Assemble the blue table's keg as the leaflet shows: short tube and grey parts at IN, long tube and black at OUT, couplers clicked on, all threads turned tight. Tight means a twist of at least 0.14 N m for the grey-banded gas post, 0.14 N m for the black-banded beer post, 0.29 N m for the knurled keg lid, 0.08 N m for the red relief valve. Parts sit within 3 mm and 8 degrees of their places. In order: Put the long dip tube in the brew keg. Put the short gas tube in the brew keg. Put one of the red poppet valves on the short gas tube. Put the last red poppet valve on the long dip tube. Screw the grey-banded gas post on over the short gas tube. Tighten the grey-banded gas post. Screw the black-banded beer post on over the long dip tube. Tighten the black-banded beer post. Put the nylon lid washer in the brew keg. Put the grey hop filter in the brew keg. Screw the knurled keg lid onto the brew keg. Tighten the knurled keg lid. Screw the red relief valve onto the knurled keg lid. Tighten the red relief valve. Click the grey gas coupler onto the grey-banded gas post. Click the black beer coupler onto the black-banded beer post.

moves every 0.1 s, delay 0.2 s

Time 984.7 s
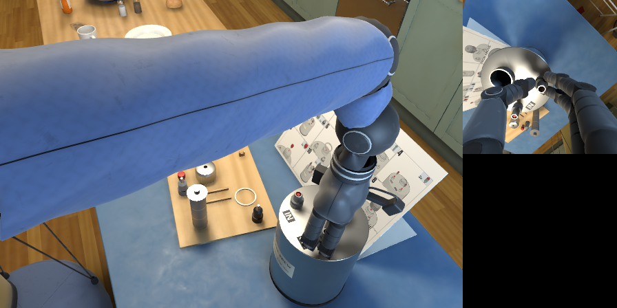C547 R545649338500600500443500418014t500481677i515516678m485519678e460529275

R498500501
R498501501
R499502501
R499502501
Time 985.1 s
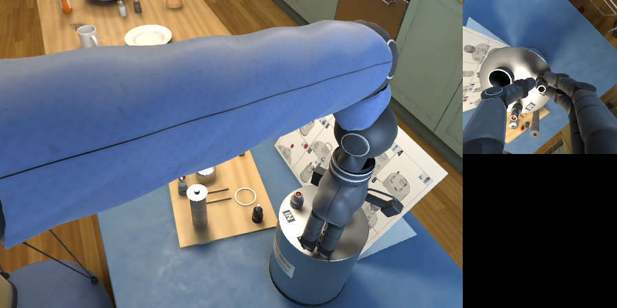C547 R545650338500600500443500418014t500481677i515516678m485519678e460530274

R498501501
R498501501t500509496m500493498
R498501501i500494498
R498501501
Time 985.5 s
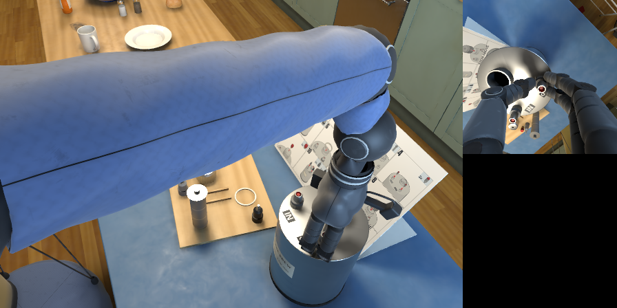C547 R545651338500600500443500418014t500481677i515517678m485519678e460531274

R498502501t500510496i500493497m500492497
R499498501t500511496i500492497m500491497
hold
hold
R498498501
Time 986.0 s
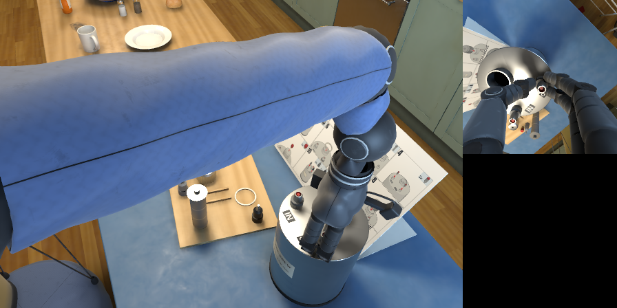C547 R545651338500600500443500418013t500482676i515516678m485519678e460531274

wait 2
R498499501500507500500t500507498i500495499m500494499
R499499501500516500500
R499499500500531500500m500494498
R499499500500544500500t500509497i500494498m500492498
